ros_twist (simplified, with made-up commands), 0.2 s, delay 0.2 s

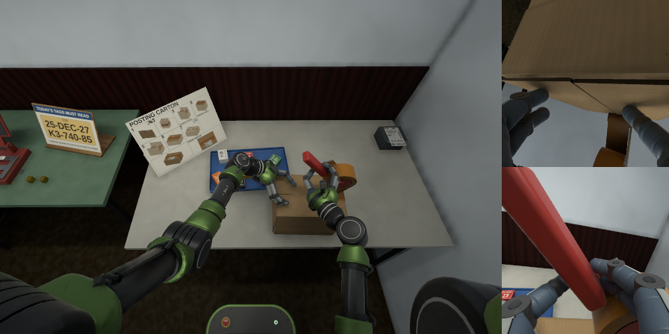R 547 -229 375, 99 -13 -5, -11 -95 28, 18, tips 0 -18 146, 12 13 146, -12 22 147. L 547 -144 212, -43 -70 -57, 88 -47 -9, 81, tips 0 50 145, 12 -48 147, -12 -47 146. Base. Head 0 55. Camera 102 0 1019, 57 0 -82, 0 -100 0

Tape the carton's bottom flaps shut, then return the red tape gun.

right_twist: {linear: {x: 0.001, y: 0.002, z: 0.001}, angular: {x: 0.00, y: 0.00, z: 0.00}}
right_gripper: {position: 0.003}
right_thumb: {thumb_x: 0.000, thumb_y: 0.000, thumb_z: 0.000}
right_index: {index_x: 0.000, index_y: 0.000, index_z: 0.000}
right_middle: {middle_x: 0.000, middle_y: 0.000, middle_z: 0.000}
left_twist: {linear: {x: 0.000, y: 0.000, z: 0.078}, angular: {x: 0.00, y: 0.00, z: 0.00}}
left_gripper: {position: 0.082}
left_thumb: {thumb_x: 0.000, thumb_y: -0.014, thumb_z: 0.000}
left_index: {index_x: 0.000, index_y: 0.009, index_z: -0.001}
left_middle: {middle_x: 0.000, middle_y: 0.000, middle_z: 0.000}
cmd_vel: {linear: {x: 0.000, y: 0.000}, angular: {z: 0.00}}
head: {pan: 0.00, tilt: 0.00}
